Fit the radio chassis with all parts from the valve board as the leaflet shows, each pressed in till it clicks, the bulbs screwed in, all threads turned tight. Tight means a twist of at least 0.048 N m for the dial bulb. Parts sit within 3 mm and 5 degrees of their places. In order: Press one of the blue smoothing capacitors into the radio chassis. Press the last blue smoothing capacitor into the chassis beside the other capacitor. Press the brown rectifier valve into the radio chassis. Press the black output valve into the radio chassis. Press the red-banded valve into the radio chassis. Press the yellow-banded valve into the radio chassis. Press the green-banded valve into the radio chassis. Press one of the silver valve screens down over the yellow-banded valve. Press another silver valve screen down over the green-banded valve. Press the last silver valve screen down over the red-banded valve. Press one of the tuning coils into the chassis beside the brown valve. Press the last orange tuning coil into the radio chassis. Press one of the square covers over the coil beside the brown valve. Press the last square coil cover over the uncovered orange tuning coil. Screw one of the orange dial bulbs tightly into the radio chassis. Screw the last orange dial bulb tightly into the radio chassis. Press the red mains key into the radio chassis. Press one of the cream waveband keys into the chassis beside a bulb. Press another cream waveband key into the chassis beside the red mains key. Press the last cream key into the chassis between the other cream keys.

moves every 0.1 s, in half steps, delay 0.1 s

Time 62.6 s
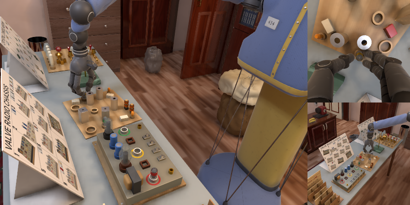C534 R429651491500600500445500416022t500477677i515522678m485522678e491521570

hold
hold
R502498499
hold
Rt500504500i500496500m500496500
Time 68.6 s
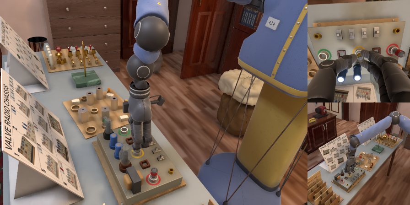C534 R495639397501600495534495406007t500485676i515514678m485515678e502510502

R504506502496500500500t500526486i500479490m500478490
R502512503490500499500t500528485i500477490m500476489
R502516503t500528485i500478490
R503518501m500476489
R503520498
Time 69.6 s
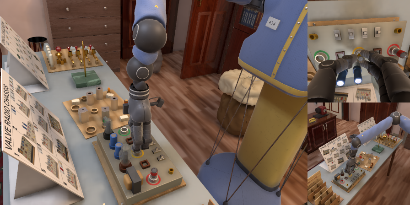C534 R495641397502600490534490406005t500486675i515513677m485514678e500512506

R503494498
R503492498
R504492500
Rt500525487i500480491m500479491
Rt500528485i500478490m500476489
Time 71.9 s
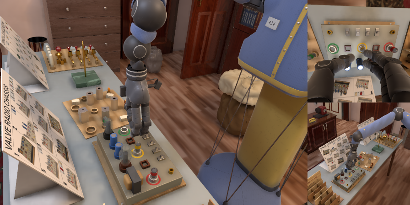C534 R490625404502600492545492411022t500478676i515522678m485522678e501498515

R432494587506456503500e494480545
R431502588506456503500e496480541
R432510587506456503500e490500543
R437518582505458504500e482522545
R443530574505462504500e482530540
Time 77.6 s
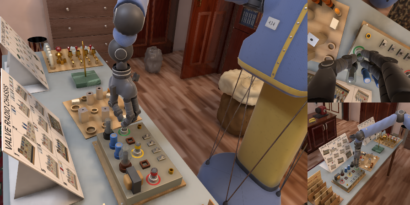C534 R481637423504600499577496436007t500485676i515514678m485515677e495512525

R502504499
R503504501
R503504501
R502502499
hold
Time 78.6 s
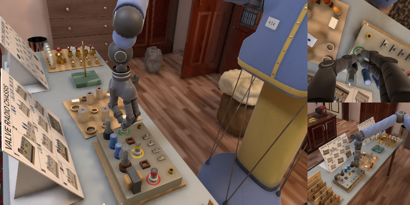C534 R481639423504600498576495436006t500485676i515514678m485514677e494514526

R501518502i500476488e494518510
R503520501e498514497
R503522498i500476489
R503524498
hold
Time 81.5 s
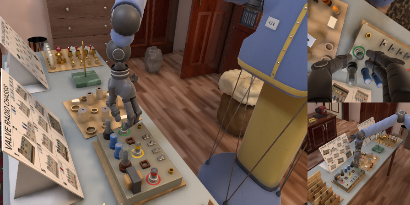C534 R481636423506600495576492436034t500471676i515528678m485528678e494513529

R484456537501500502500e500474532
R469470566e497480550
R457482589501500502500e494486570
R451492600502500503500e494492575
R449498600504502502500e496498574
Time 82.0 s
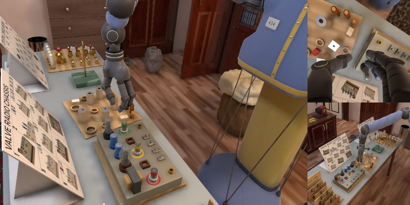C534 R471629443504600496577494436034t500471676i515528678m485528678e493506546

R449500600504502502500e497502575
R450504602504500502500e499502574
R450506602504500502500e501504571
R448506603504500502500e503506570
R451508600504500502500e505508564
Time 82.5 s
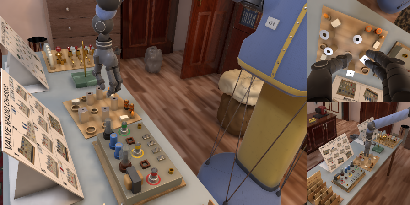C534 R458631469503600498576496435034t500471676i515528678m485528678e493506564

R454510589502500503500e504510555
R461512580502502503500e503512546
R469514566502502503500e503512537
R476516551504500502500
R486516531
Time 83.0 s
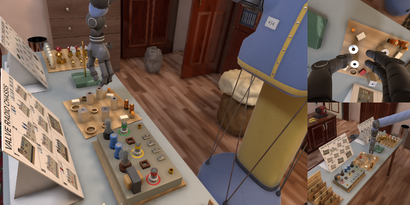C534 R446635493501600499576499435034t500471676i515528678m485528678e495508581

R494514517501500502500
R498508508
R501500502
hold
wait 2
R504510500
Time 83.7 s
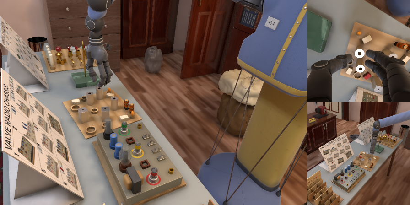C534 R445638495500600500576500435034t500471676i515528678m485528678e495509583

R506524499
R503532498
R502532499
R503526501
R504516500501500502500e495528499
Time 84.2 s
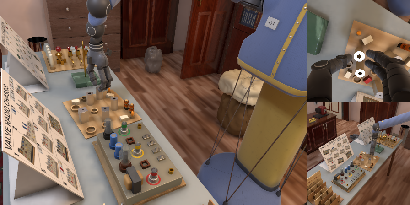C534 R445646495500600500576500435034t500471676i515528678m485528678e494514581

R504508500e495528499
R503504501e497522502
R502500499e498518504
hold
hold
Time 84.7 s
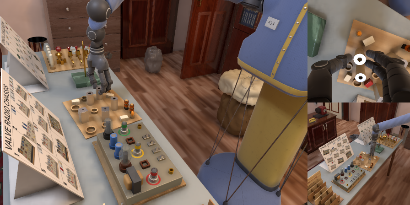C534 R445648495499600500576501435034t500471676i515528678m485528678e494518583

hold
Rt500504501i500495500m500495500
hold
Rt500504500i500495500m500495500
Rt500506500i500495500m500495500
Rt500503500i500495500m500495500
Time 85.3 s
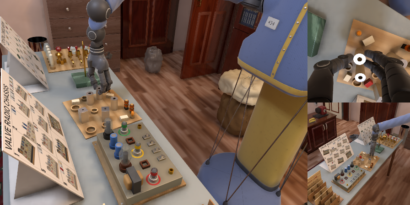C534 R445648495499600500576501435026t500475677i515523678m485524678e494518583

Rt500501500i500498500m500500499
Rt500512496i500491497m500491497
Rt500524489i500483493m500482493
Rt500532484i500476489m500475490
hold
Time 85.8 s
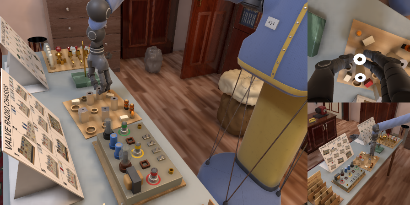C534 R445648495499600500576501435020t500478676i515521678m485522678e494519583

R503490498i500476490m500475490
R503478498t500529486
R504464495
R509450488
R518440471
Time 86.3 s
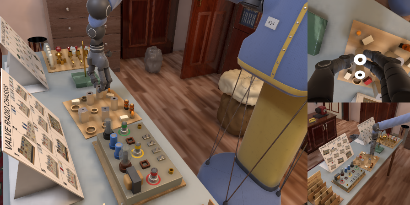C534 R446643495499600500576501435019t500479676i515521678m485522678e494515583

R528438449e500470468
R540444429e497470446
R548446410e495476436
R552456401e495484427
R554464400e496488424
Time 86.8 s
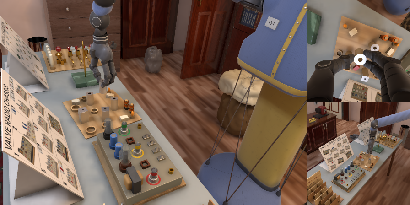C534 R454629479499600500576501435019t500479676i515521678m485522678e494508573

R557470398e497490419
R557472398499498498500e498494416
R556476397e507476408
R556478397e515464402
R555480399e513480410
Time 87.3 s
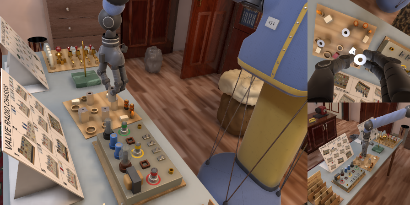C534 R468622450500600500576500435019t500479676i515521678m485522678e494502550

R550486409e509500419
R543494422e509506431
R536500438
R525504456
R517510474
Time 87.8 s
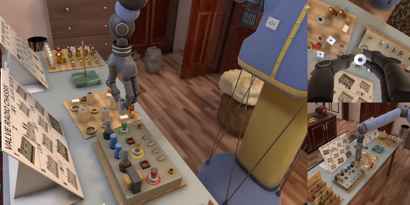C534 R481620425500600500576500435019t500479676i515521678m485522678e498500527

R509508488
R504502495
hold
hold
R503504501496500498500
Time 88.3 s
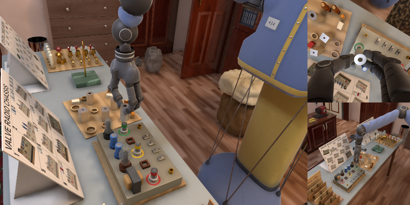C534 R482621423500600500576500436019t500479676i515521678m485522678e498501525

R501510502493500495500
R499516503495500496500
R501520502
R503526498
R503530498
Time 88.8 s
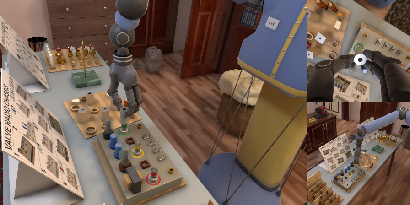C534 R482627423503600497576496436019t500479676i515521678m485522678e496506528

R498532501497500495500
R492530502497500490500
R495520503
R502512499499500498500
R503506498e500504496
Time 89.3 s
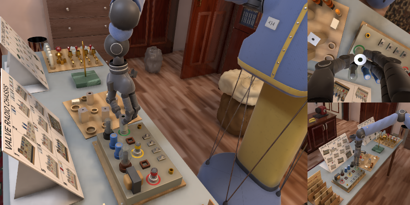C534 R480634423507600496576491436019t500479676i515521678m485522678e494511528

R504502500
R508498498
R510500497
R510500497501500502500
R508500498500500504500
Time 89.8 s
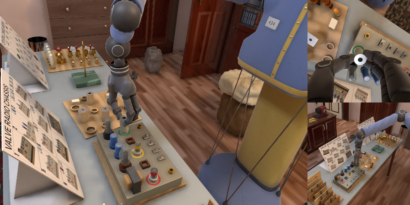C534 R481635423507600496576492436019t500479676i515521678m485522678e494511528

R506502499501500506500
R504502500501500506500
R503502498
R502498499501500502500
R502498499
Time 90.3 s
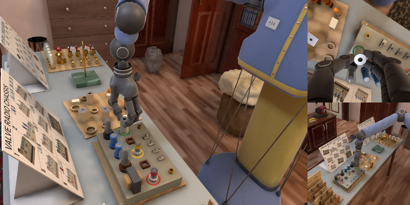C534 R482636423503600497576496436019t500479676i515521678m485522678e495511526

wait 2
Rt500528487i500475490
R503500501
R503506501
R503512498
R503514498
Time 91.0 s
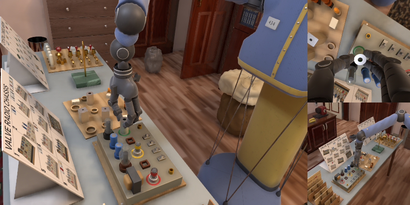C534 R482638423503600497576496436019t500479676i515520678m485522678e494512526

R502518499
R502522499
R503524501t500529486i500476491
hold
R503518501
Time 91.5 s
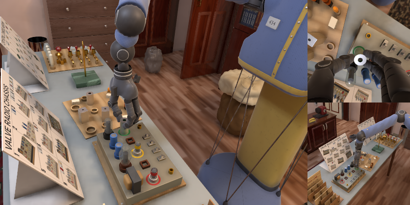C534 R481638423502600496576496436019t500479675i515520677m485522677e494513526

R504508500
R504500500
R504494500
R504492500
hold
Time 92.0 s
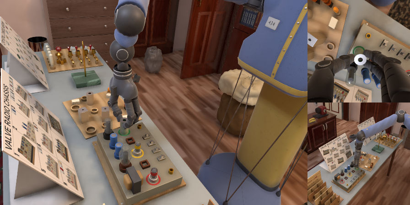C534 R481638423503600497576496436019t500480675i515521678m485522678e494512526

hold
R502494499
R502496499
R502490499
R503480498
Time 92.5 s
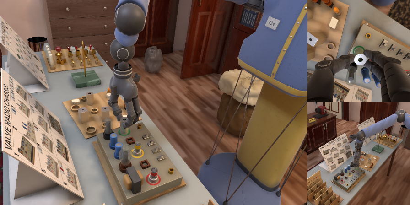C534 R482637423503600497576496436019t500480675i515521678m485522678e494512526

R504464500
R503450501e507470500
R503436498
R507424489
R520432466
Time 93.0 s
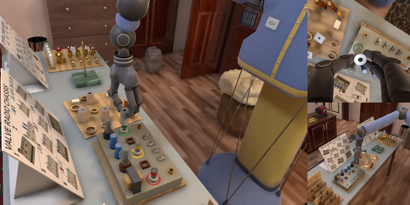C534 R482622422502600496576496436019t500480675i515521678m485522678e497503528

R537456433
R548482415501500497500e522498418
R548498415
R540506429
R532514447
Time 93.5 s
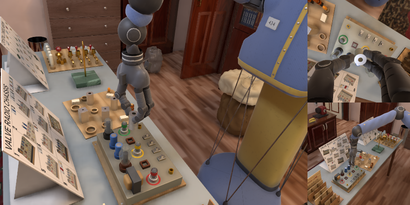C534 R492617402504600497576495436019t500480675i515521678m485522678e502501509

R523518464
R514518480
R507514492
hold
hold
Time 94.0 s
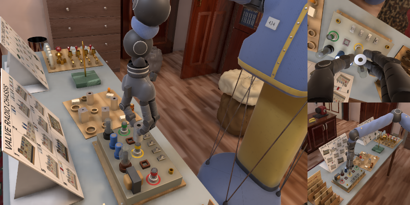C534 R495622397504600497576495436019t500480675i515521678m485522678e503505504

hold
R503504498
R503510498499500498500
R503516498
R502518499
R502524499
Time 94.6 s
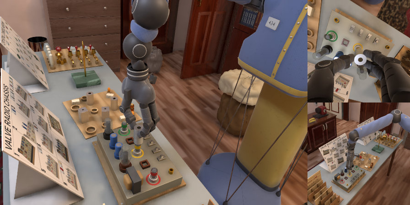C534 R495625396505600496576494436019t500480675i515521678m485522678e502508504

R502530499
R498534501500500496500e495526496
R495530503497500490500
R497520502
R501512502499500498500
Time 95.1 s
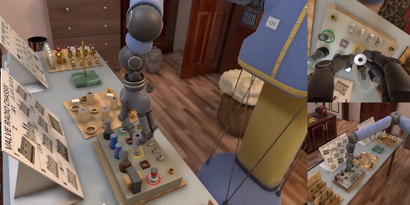C534 R494633397509599495576490436019t500480675i515521678m485522678e500514504

R502506499
R503502498
R508500498
R512500498
R510500497501500502500
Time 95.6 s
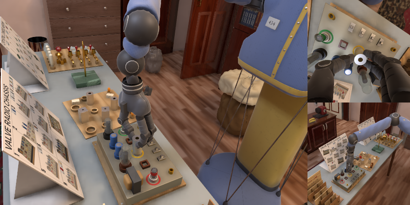C534 R495635397509599495576490436019t500480675i515521678m485522678e500515504

R506500499500500504500i500475489
R505502497501500506500
R503504498501500506500
R503502498502500503500
R503498501501500502500
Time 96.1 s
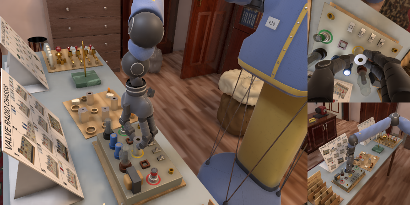C534 R495636396505600496576494436019t500480675i515521678m485522678e501514502

hold
R503498501
hold
hold
R502502499
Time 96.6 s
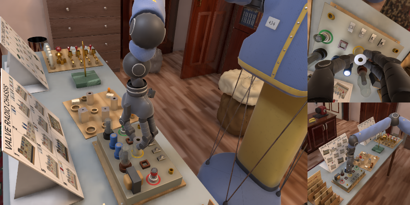C534 R495636396504600496576494436019t500480675i515521678m485522678e501514502

R502510499
R504514500
R504516500
R503522498
R503526498
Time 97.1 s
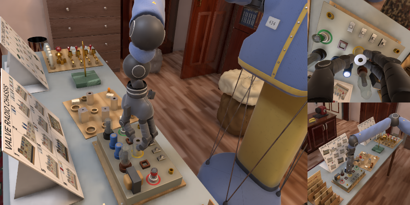C534 R495638396504600496576494436019t500480675i515520678m485522678e501516502

R503526498
R503524498
R503514498
R503504498
R504498500
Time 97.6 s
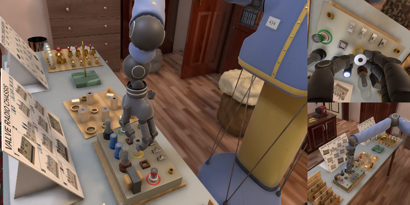C534 R495638396504600496576494436019t500480675i515520677m485522678e501516502

R504492500
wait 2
Rt500522490i500482493m500481493
Rt500508497i500494498m500493498
Rt500499500i500501500m500501500
Rt500498500i500502500m500502500
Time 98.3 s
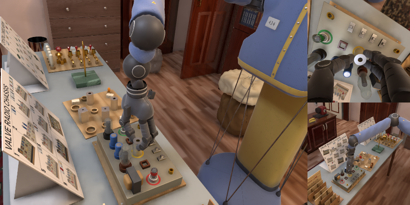C534 R495638396504600496576494436021t500478676i515521678m485522678e501515502

R502494499t500498500i500503500m500503500
Rt500497500i500504500m500504500
hold
hold
Rt500498500i500502500
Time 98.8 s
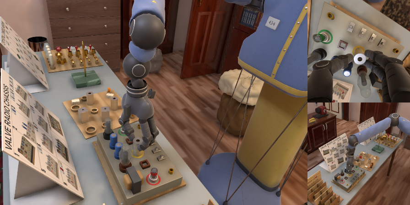C534 R495637396504600496576494436031t500473676i515526678m485527678e501515502

Ri500502500m500501500
Rt500498501
R504486500e504492495
R503472501
R496458509
R484454525
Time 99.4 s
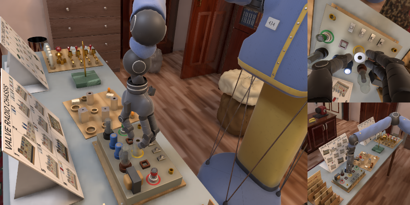C534 R495632397504600496576494436034t500471677i515528678m485528678e501511504

R467462551
R450476574503500501500e483482563
R437486591e481486571
R433492596501500502500e480490578
R432496599e481496580
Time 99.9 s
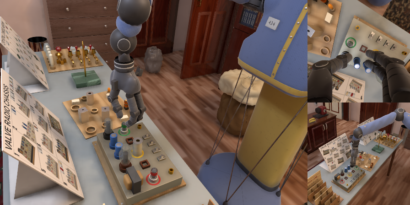C534 R480626418503600497576495436034t500471677i515528678m485528678e497505523

R431496601503500501500e485498578
R433498601504500502500e489500573
R431500601e491502572
R431502601e492502571
R431504601501502502500e493504568
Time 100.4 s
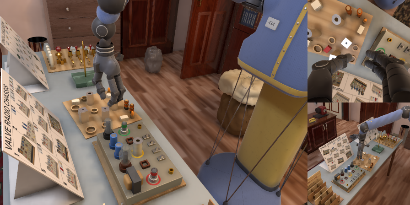C534 R461627447502600498576497435034t500471677i515528678m485528678e494504546

R432506599502502503500e495510563
R431510601e497510559
R438514593
R444518583502500503500
R454522568
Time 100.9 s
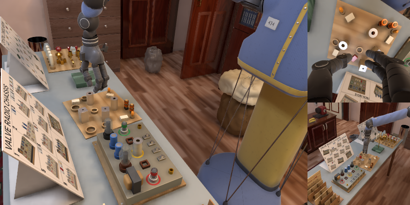C534 R442631474501600499576499435034t500471677i515528678m485528678e494506564

R467526551
R483526531
R492522514
R498512504e497508490
R503502501501500502500
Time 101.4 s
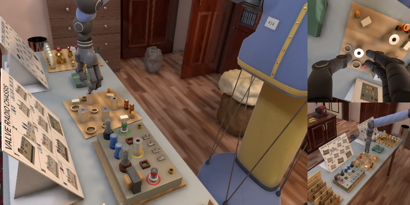C534 R436638482500600499576499435034t500471677i515528678m485528678e493510567

hold
hold
R503510501
R503526501
R504532500503500501500
